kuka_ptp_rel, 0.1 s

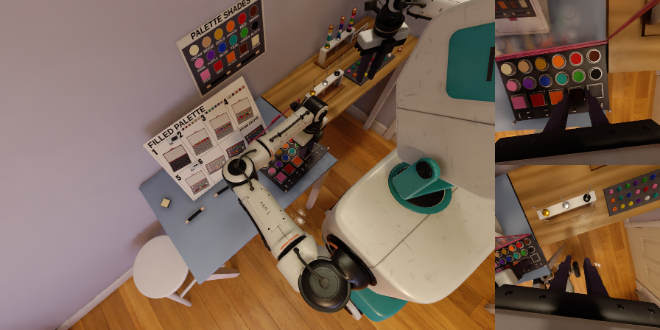R joints 119 67 -98 108 -73 104 -114, 400 -340 232, 0 0 -100, -41 -91 0, 30. L joints 83 0 -91 88 83 -89 95, 387 -78 37, 0 0 -100, 11 -99 0, 36. Torso joints 280. Base. Camera 115 289 857, 41 -16 -90, -60 -79 -13

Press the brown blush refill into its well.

R: PTP_REL {A1 0.02, A2 -0.05, A3 0.01, A4 0.03, A5 0.02, A6 0.02, A7 0.08}
L: PTP_REL {A1 -0.10, A2 -1.04, A3 0.05, A4 -1.36, A5 -0.08, A6 0.02, A7 -0.32}
